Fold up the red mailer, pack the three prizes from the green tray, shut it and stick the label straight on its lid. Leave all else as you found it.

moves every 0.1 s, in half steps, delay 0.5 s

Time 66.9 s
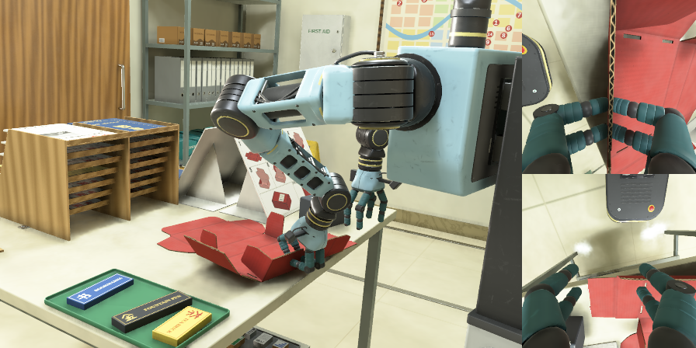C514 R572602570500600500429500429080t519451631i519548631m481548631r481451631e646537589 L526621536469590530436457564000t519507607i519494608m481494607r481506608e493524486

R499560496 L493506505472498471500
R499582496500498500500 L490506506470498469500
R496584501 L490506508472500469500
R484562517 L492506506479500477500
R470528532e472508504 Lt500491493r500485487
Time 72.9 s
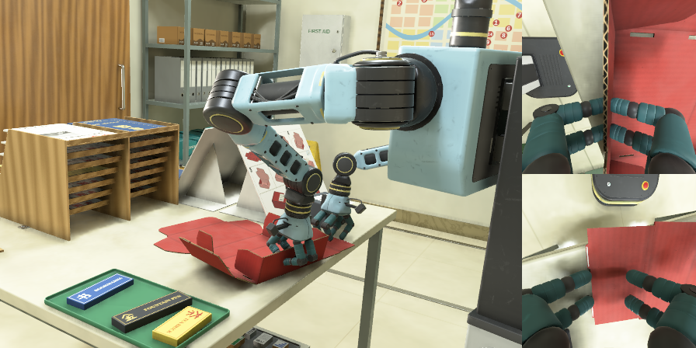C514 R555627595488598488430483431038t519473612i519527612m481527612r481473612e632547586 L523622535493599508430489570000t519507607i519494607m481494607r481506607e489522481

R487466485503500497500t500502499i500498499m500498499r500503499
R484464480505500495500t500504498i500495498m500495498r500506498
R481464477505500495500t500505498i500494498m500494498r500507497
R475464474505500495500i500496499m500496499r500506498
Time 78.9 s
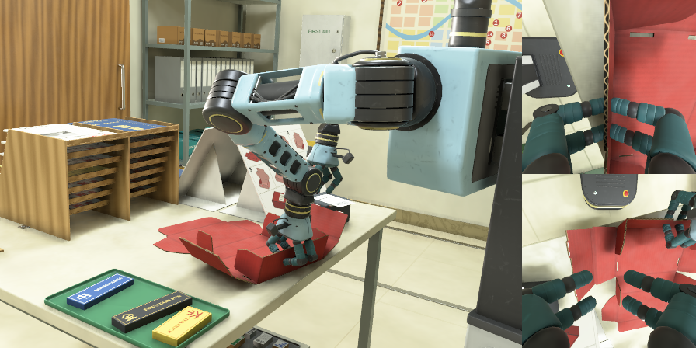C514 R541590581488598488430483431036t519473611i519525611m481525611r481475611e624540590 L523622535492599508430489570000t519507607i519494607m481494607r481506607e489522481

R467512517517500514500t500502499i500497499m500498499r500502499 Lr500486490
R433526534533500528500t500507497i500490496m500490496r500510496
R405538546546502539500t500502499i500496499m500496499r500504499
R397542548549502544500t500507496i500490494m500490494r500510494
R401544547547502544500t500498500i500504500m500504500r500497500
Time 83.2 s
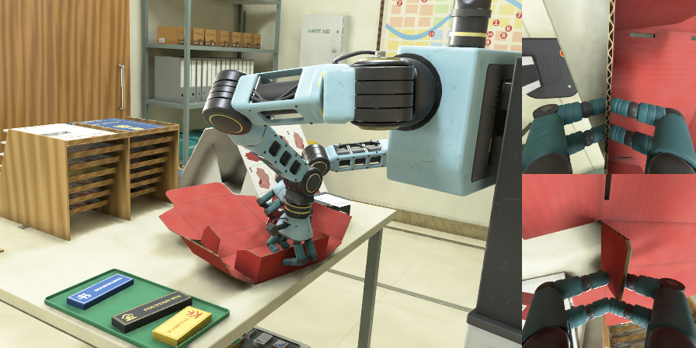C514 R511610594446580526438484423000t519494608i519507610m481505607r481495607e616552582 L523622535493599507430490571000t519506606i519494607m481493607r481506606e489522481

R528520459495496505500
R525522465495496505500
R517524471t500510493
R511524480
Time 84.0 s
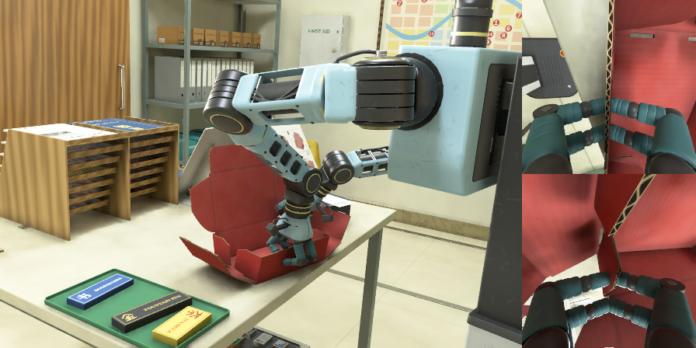C514 R521613583441578520443477421000t519494606i519508610m481505607r481495607e627553583 L523622535493599508430489571000t519506606i519494607m481493607r481506606e489522481

hold
hold
Ri500481475 L498508500502500500500t500493495i500512490m500512490r500488491
L498506498503500503500t500497498i500504497m500504497r500496497
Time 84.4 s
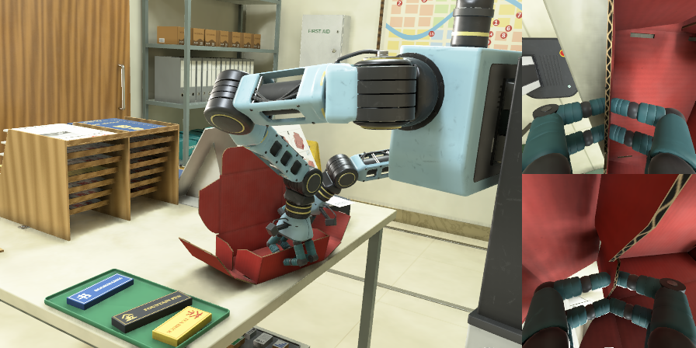C514 R522614582440578520443476421000t519494606i519508610m481505607r481496606e628554582 L523622535492599508430489571000t519506606i519494607m481493607r481506606e489522481

L498504498505502503500t500501500i500499500m500499500r500501500
L499502496505502505500t500503500i500497500m500497500r500503500
Rt500508498 L499496494505502505500t500505500i500496500m500496500r500505500
Rt500511493i500482481 L500486492505502505500t500503501m500498501r500503501
L505462489505502505500t500508501i500491501m500492501r500509501
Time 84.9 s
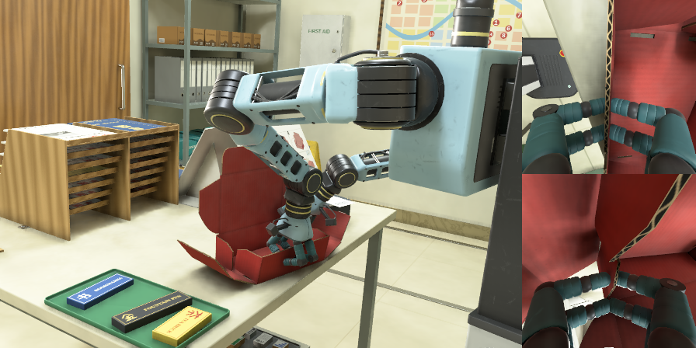C514 R522614582440578520443476421000t519494606i519508610m481505607r481496606e628554582 L523622535492599508430489571000t519507606i519494607m481493607r481506606e489522481

L507442485505500505500t500514503i500485502m500486503r500515503
L506426485505492505500m500487502
L495424485503478503500t500508502
L476436488498454498500i500496501
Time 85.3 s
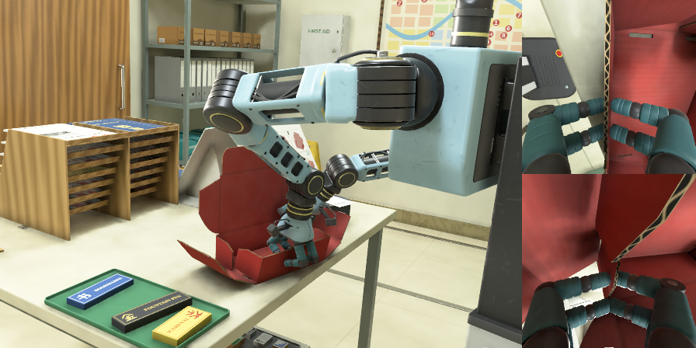C514 R522614582440578520443476421000t519494606i519508610m481505607r481496606e628554582 L523622534490599511431485571004t519511606i519490607m481489607r481509606e489521481

L455454492494430492500r500502501
L435474495491410488500e484492472
L423486497489398483500e486504472
L416492497488390483500e487508475
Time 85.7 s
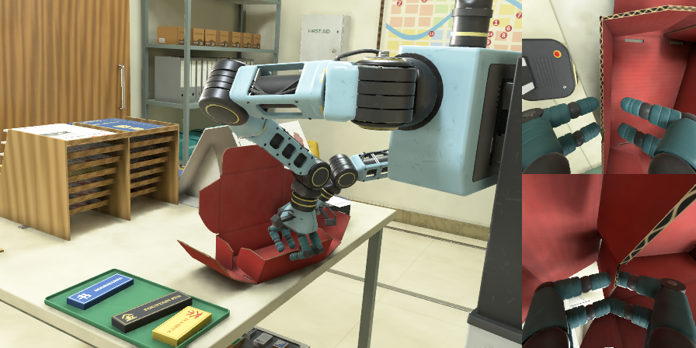C514 R522614582440578520443476421000t519495606i519508610m481505607r481496606e628554582 L524614533487598514432481570027t519522609i519479609m481479609r481521609e487517479

L414494499488386483500e488514473
L414494499488386483500e489518475
L414494499489390483500m500501500e491516477
L423504497489400485500m500499500r500500499e494518482
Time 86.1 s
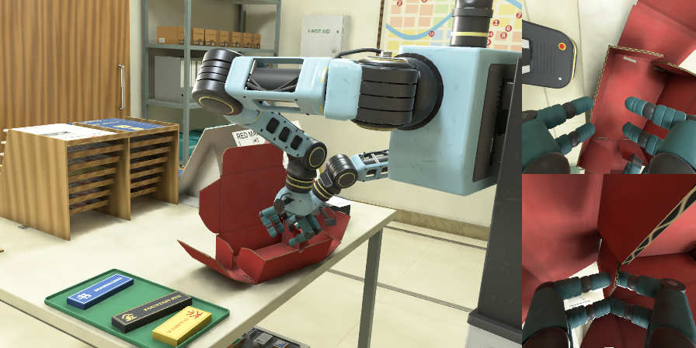C514 R522614582440578520443476421000t519495606i519508610m481505607r481496606e628554582 L516604531486599506409485538034t519525610i519475610m481475610r481525610e484513473

L435516497491414488500m500499500e498522491
L455538498494440490500m500499500e502530498
L475556500497466495500t500496499i500504499m500505499r500496499
L489566502500486498500
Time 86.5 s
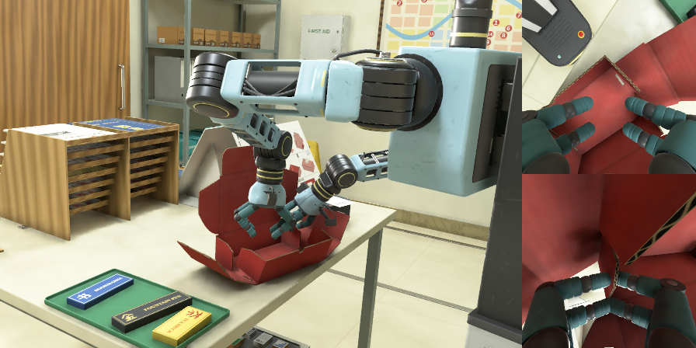C514 R522614581440578519443476421000t519495606i519508610m481505607r481496606e628554582 L503603531497600493403496475034t519525610i519475610m481475610r481525610e482515469

L500568502t500496500r500495500
L502566502t500495500i500505500m500505500r500495500
L503558503t500495500i500505500m500505500r500495500
L503540503t500495500i500505500m500505500r500495500
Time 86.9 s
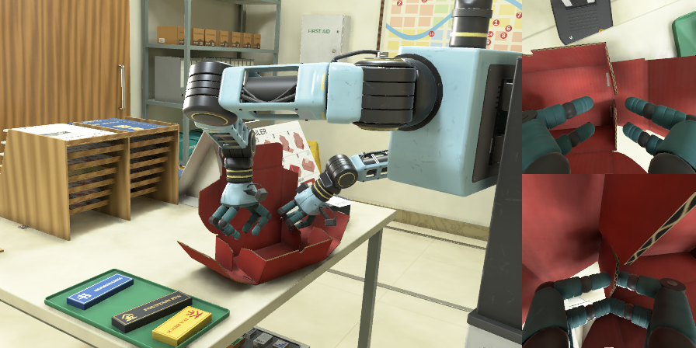C514 R522614581440578519443476421000t519495606i519508610m481505607r481496606e628554582 L493607531509599489425500434034t519525610i519475610m481475610r481525609e482520468

L502520500t500495500i500505500m500505500r500495500
Lt500495500i500505500m500505500r500495500
R497510497 Lt500495500i500505500m500505500r500495500
Lt500495500i500505500m500505500r500495500
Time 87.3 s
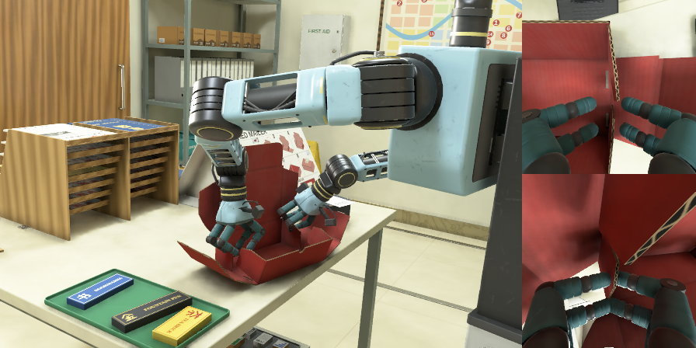C514 R522614581440578519443476421000t519495606i519508610m481505607r481496606e628554582 L492618531510599489427500431023t519519609i519480609m481481609r481519609e484526471

Lt500495500i500505500m500505500r500495500
Lt500495500i500505500m500505500r500495500
Lt500495500i500505500m500505500r500495500
Lt500499500i500501500m500503500r500499500
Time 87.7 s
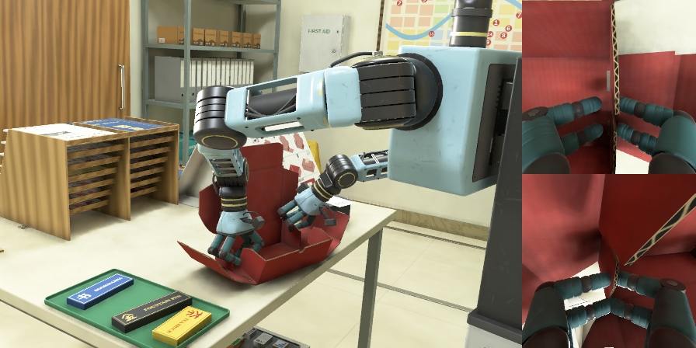C514 R522614581440578519443476421000t519495606i519508610m481505607r481496606e628554582 L493622531510599490427500432011t519513609i519486609m481486609r481514609e485528471

Lt500496496i500507494m500506495r500493494
Lt500492491i500514487m500513488r500487487
Lt500488488i500518482m500517482r500482482
Rt500510494i500481480r500514488 Lt500489491i500516485m500516485r500484485
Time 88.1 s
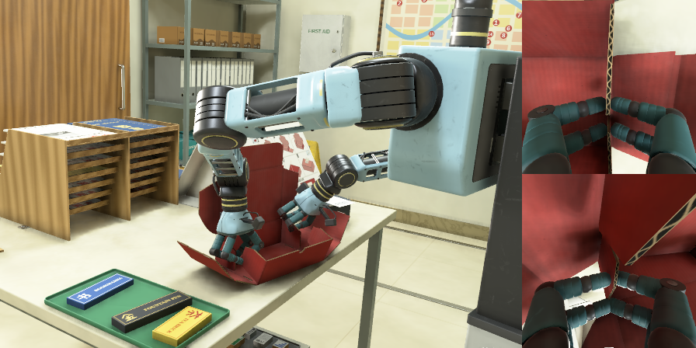C514 R522614581440578519443476421000t519495606i519508610m481505607r481496606e628554582 L493622531510599490427500432001t519508609i519490609m481491609r481509609e485528471

Lt500490492m500515486
hold
hold
L496502499508500510500
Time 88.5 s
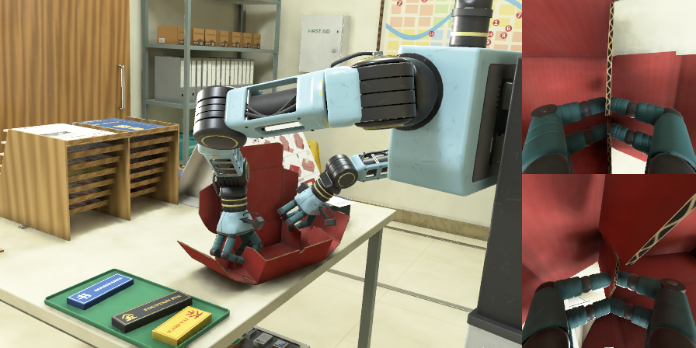C514 R522614581440578519443476421000t519495606i519508610m481505607r481496606e628554582 L493622531510599490427500432000t519506607i519493608m481494607r481507608e485528471

L496506499518500519500
L494508499527500525500e483480474
L495508497531500528500e483478474
L497510497531500528500e487484476
L497512497531500528500e490492479
L497514497531500528500e492498480
L497516497530500529500
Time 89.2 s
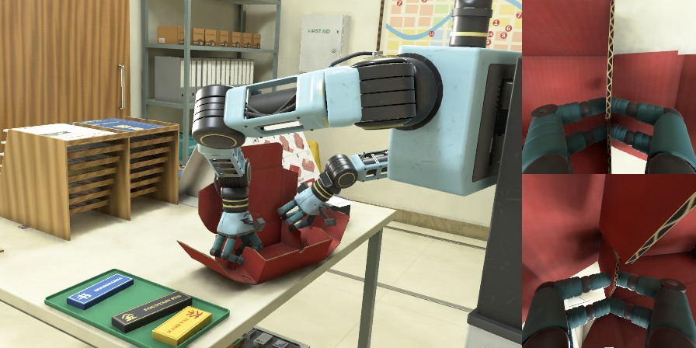C514 R522614581440578519443476421000t519495606i519508610m481505607r481496606e628554582 L492622532504600495427500432000t519505607i519493607m481494607r481507607e483526469

L496516499532500530500
L498518500530500529500i500515488m500515486
L498518500529500525500
L500520500524500520500
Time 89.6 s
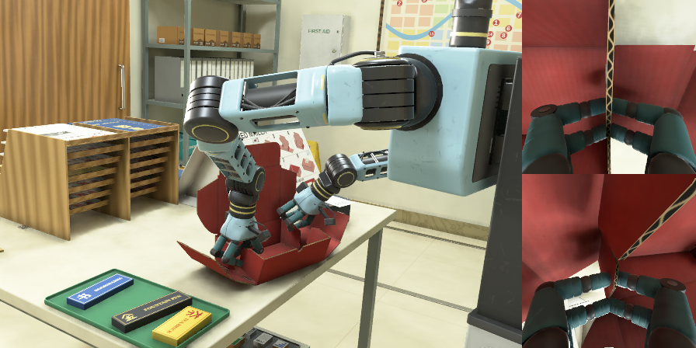C514 R521614582440578519443476421000t519495606i519508610m481505607r481496606e628554582 L491623532489599512427500431000t518505607i519493606m481494607r481507608e481523465

L500516500515500514500
hold
hold
L498512498
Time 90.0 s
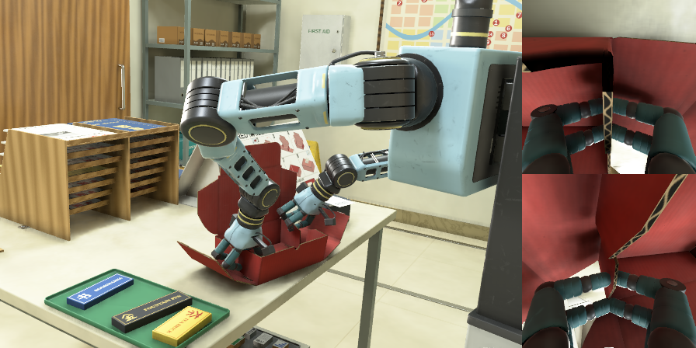C514 R522614581440578519443476421000t519495606i519508610m481505607r481496606e628554582 L490624533473592528427500431000t519505607i519493607m481494607r481506607e481526462

hold
hold
R498506500t500506496i500489490m500491493r500508494
R498504500t500501499i500499499m500499499r500501499
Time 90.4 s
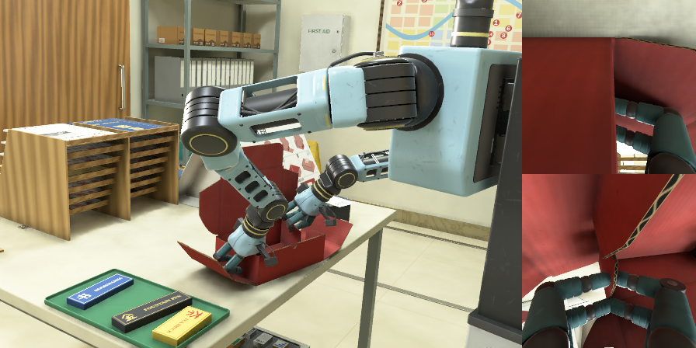C514 R522614581440578519443476421000t519495606i519508610m481505607r481496606e628554582 L490625533467588535427500431000t519505607i519493607m481494607r481506607e481528461

R498500500t500498500i500502500m500502500r500498500
R498496500t500499500i500501500m500501500r500499500
R498480500t500497500i500502499m500501499r500497500
R500464500498500498500t500499500i500500499m500500499r500499500
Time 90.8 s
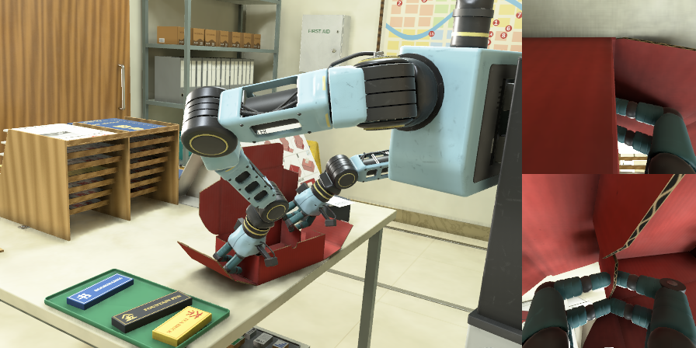C514 R522614581440578519443476421000t519495606i519508610m481505607r481496606e628554582 L490625533467588535427500431000t519505607i519493607m481494607r481506607e481528461

R507446495494500490500t500490502i500509499m500508500r500491502
R519440490488502479500t500492502i500506499m500507501
R535450483478504460500t500492502i500507499m500509501r500490503
R550468479470506444500t500495501i500504499m500506501r500493502
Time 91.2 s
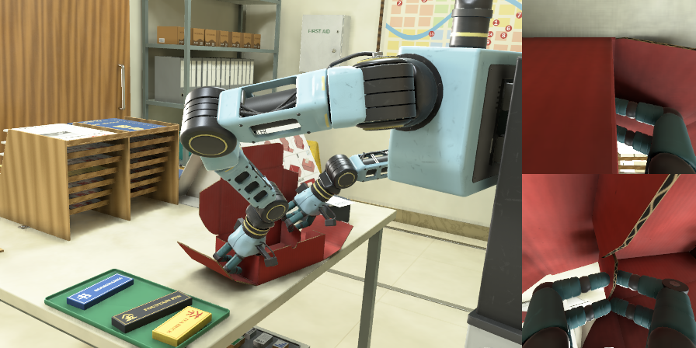C514 R522613581440578519443476421001t519493606i519511611m481508608r481494605e628554582 L490625533467588535427500431000t519505607i519493607m481494606r481506607e481528461

R560482479465506437500
R567488485465506439500t500496501i500503500m500504501r500495501
R573490502469504448500m500503500
R581492525474504461500t500496500i500503500m500504500r500496500
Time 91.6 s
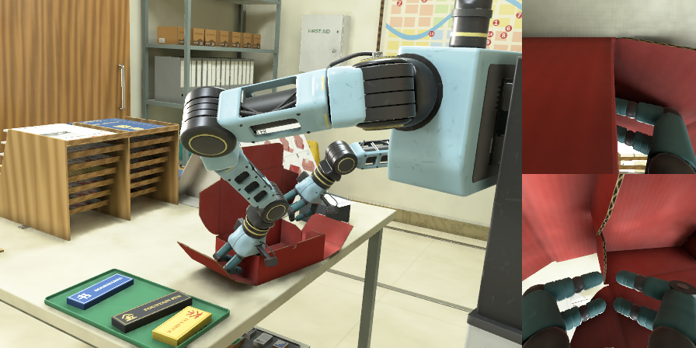C514 R524606580446582516441477423015t519485608i519516610m481514608r481487607e628551584 L490625533467588535427500431000t519505607i519493607m481494606r481506607e481528461

R588492553481502477500r500497500
R594494573484500488500t500496500i500504500m500504500r500496500
R594500581488500499500
R588508582488500506500t500497502i500504502m500503502r500496502
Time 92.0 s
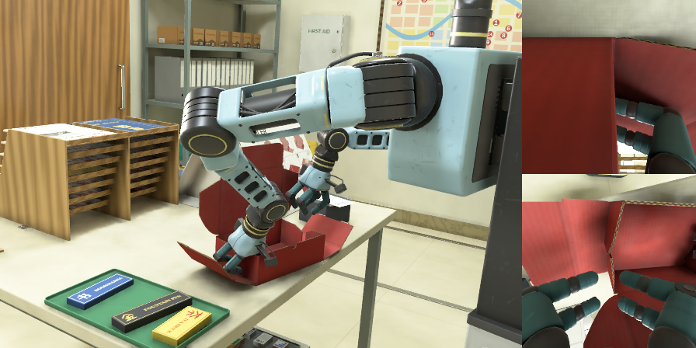C514 R536602577479598499431485429024t519480609i519520609m481520609r481480609e623546588 L490625533467588535427500431000t519505607i519493607m481494606r481506607e481528461

R576522571487500511500
R562532559484500515500i500502501 Lt500491493i500516486r500485487
R539528538m500501500
R520516521
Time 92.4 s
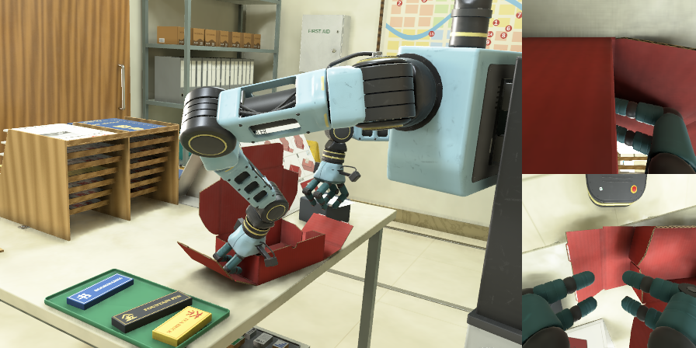C514 R549601585488599490429485431031t519476609i519523609m481523609r481477609e630543589 L490625533467588535427500431000t519505607i519493607m481494606r481506607e481528461

hold
hold
R498500498
hold
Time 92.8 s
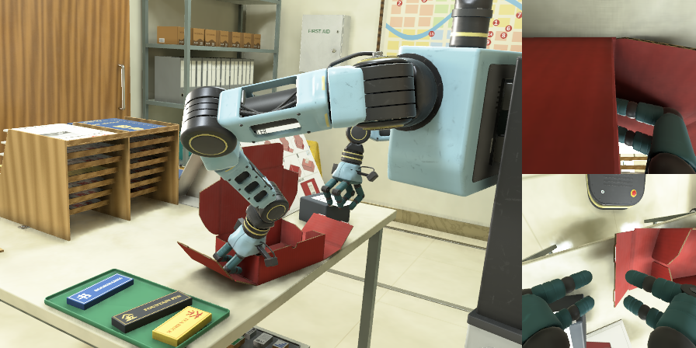C514 R562606598481596482431473433036t519474611i519526611m481526611r481474611e645538589 L490625533467588535427500431000t518505607i519493607m481494606r481506607e481528461

hold
hold
R498500498
hold
hold
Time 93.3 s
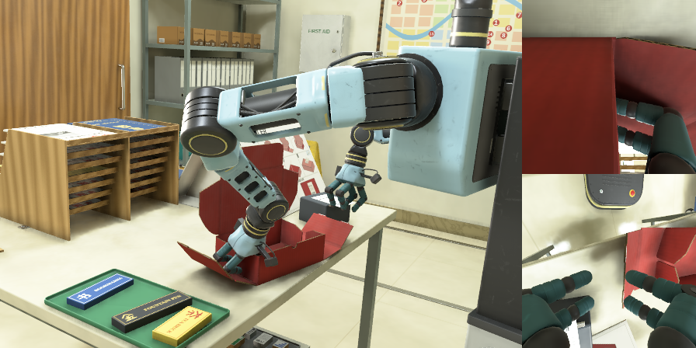C514 R562606598480596481431473433036t519474611i519526611m481526610r481474611e645538589 L490625533467588535427500431000t518505607i519493607m481494606r481506607e481528461

R508518510492500508500t500499501i500501501m500501501r500499501
R514532520486500515500t500498502i500502502m500502502r500498502
R507526514481500520500e511502496
R493502496481500518500t500497503i500503503m500504503r500497503
R475480476484500517500
R463468463487500513500t500496503i500504503m500504503r500496503
R455464457489500512500
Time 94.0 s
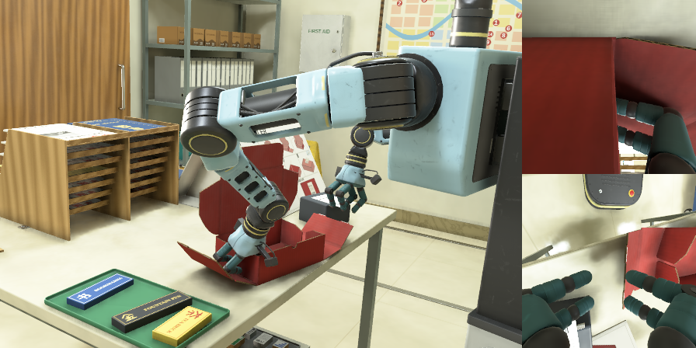C514 R563609600477595478432468434038t519473612i519527611m481527611r481473612e646539588 L490625533467588535427500431000t518505607i519493607m481494606r481506607e481528461

R451466454489500512500t500496502i500504503m500505503r500496503
R450472452489500512500
R450480450490500510500t500496503i500504503m500505503r500496503
R449488447490500510500
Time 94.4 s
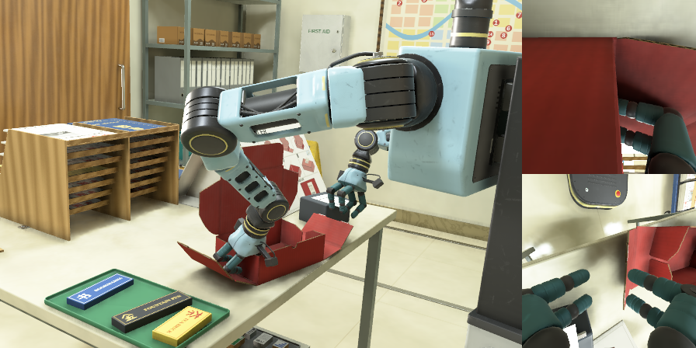C514 R560608598468589469436455438045t519469615i519530614m481530614r481469615e647539588 L490625533467588535427500431000t518505607i519493607m481494606r481506606e481528461

R449494447491500510500m500502502
R449502447491500510500
R450510450491500510500
R455522455487500513500
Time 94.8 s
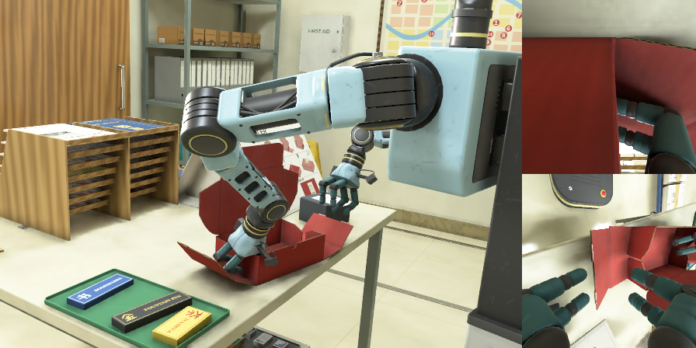C514 R552603590463585464439448441053t519465617i519535617m481534617r481465618e644540588 L490625533467588535427500431000t518505607i519493607m481494606r481506607e481528461

R463534463486500515500 Lm500514488r500485488
R472544471492500508500 L499508496
R482552479502500498500t500508494i500492494m500492494r500508494 L499504496
R489556487508500494500 L498500498
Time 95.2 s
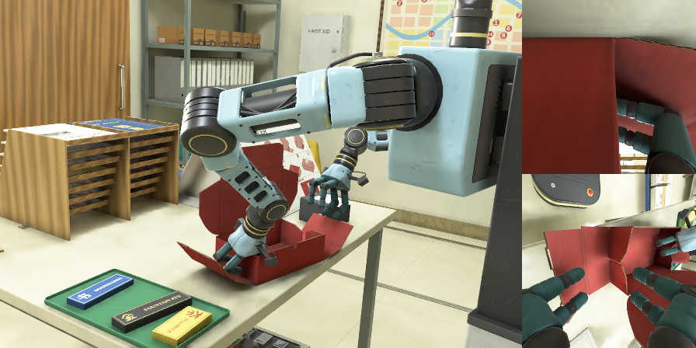C514 R544602581458581459442441443057t519463619i519536619m481537619r481463619e640544587 L490625533467588535427500431000t518505607i519493607m481494606r481506606e481528461

R495554493t500507494m500493494 L498496498
R498542498507500495500t500504496i500496496m500496496r500504496 L498492498
R500526498508500492500t500503497i500497497m500497497r500503497 L498490498
R502516498511500488500t500503497m500498497e485494505
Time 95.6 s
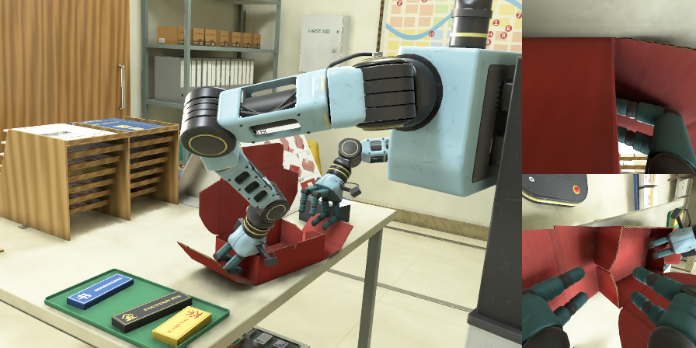C514 R538609576454577455445436446054t519465618i519535618m481535618r481465618e636549585 L490625533467588535427500431000t518505607i519493607m481494606r481506607e481528461

R503512497513500487500t500503498i500497498m500498498r500503498e484490507
R503514497515500487500t500504499i500501501m500497498r500503498 L500498498
R503514495516500485500t500505500m500496499
R503518495516500485500t500505500i500502502m500496499r500503499
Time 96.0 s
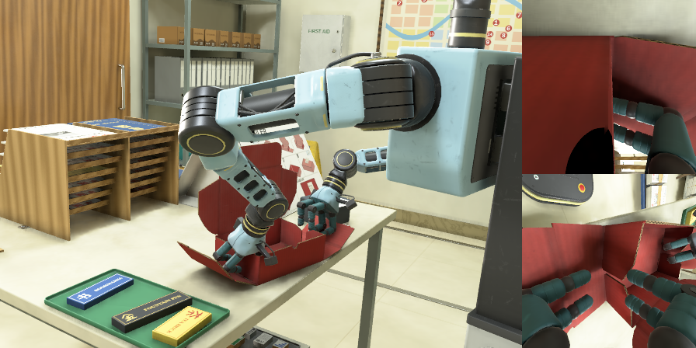C514 R537616576457580458443440444038t519473611i519527612m481527612r481473612e633552584 L490624533467588535427500431000t519505607i519493607m481494607r481507607e481528460

R503520495516500483500t500505500m500496500r500504500
R505522495518500484500t500505500m500495500r500505500
R507524495521500482500t500505500m500495500r500505500
R509524496521498482500t500505500m500495500r500505500 Li500516483m500515487
